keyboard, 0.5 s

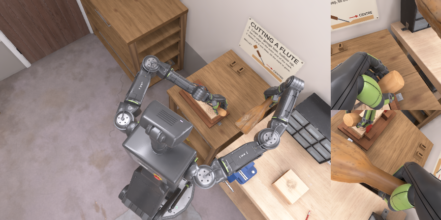R 543 1180 567, 23 91 -33, -56 40 73, 0, tips 14 46 120, 21 43 123, 4 45 124, -12 47 122, -27 47 108. L 299 1285 582, 27 88 -39, -83 0 -56, 32, tips 10 -20 124, 21 -67 126, 4 -67 125, -12 -65 121, -27 -62 109. Base. Camera 2278, -2 91 42, 100 2 0

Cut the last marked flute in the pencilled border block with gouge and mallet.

L> d1 f7 w1 q2 j2 x15 thumb 2 0 0 middle 1 0 -1
